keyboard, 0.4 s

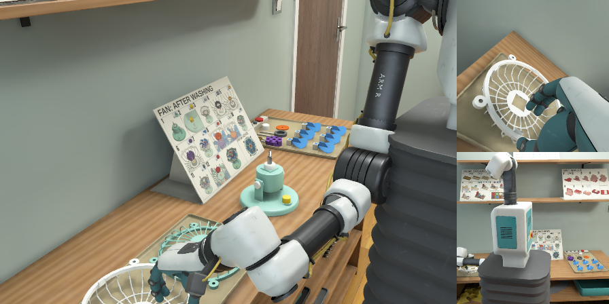R -105 534 562, -15 99 9, -85 -17 50, 40, tips 15 19 125, 23 74 125, 6 74 125, -10 40 66, -21 39 60. Base. Camera 627, -1 41 91, 100 2 0

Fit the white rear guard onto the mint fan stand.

> d2 f29 w1 x1
